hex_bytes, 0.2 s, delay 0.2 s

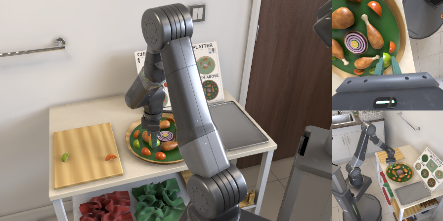R -55 793 962, 0 100 0, 4 0 -100, 20. Base. Camera 866, -1 56 83, 100 1 0

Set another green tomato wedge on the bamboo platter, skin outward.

9298728877FC7EA6FED9E800800800
